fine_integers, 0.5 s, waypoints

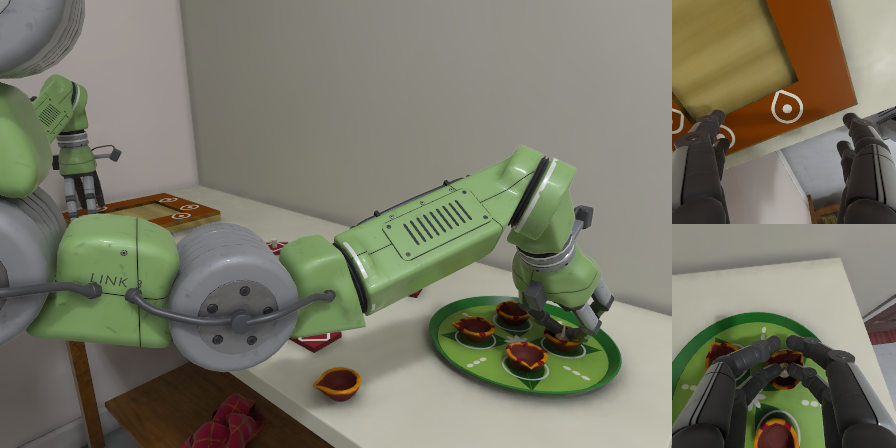R 590 -476 44, 59 -16 -79, -26 -97 0, 5, tips 18 -11 146, 18 10 146, -18 11 146, -18 -11 146. L 482 509 67, 4 1 -100, -58 -81 -3, 126, tips 18 74 147, 18 -74 147, -18 -74 147, -18 74 147. Base. Camera -45 -538 360, 78 54 -31, 56 -83 -1
58970,-47650,4368,28722,-3771,9780,490,1842,-1052,14611,1842,1038,14631,-1842,1053,14631,-1842,-1076,14614,48195,50877,6687,-29737,9528,-611,12610,1843,7399,14658,1842,-7408,14653,-1842,-7408,14653,-1842,7407,14654,0,0,0

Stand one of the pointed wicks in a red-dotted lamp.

59492,-44870,7368,28728,-3768,9762,659,1842,-1105,14609,1842,1118,14634,-1842,1160,14637,-1842,-1145,14627,48211,50925,6666,-29735,9515,-622,12610,1842,7401,14657,1842,-7408,14653,-1842,-7408,14653,-1842,7409,14653,-39,-36,0
